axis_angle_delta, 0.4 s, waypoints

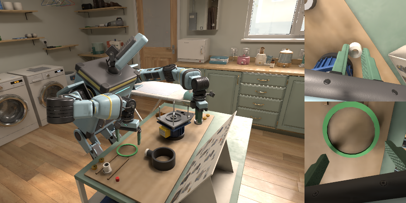R 368 -207 56, -3 -6 -100, -96 -27 4, 107. L 654 72 117, 1 1 -100, 67 -75 0, 24. Base. Camera 931 -845 633, -49 78 -39, 86 52 -5

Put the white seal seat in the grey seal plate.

right position: 0.0 0.0 0.0; rotation: -0.48 0.20 0.85 0.2; gripper: 10.8
left position: -1.4 -0.7 10.0; rotation: 0.03 0.09 -1.00 7.0; gripper: 1.2
base: 0.0 0.0 0.0
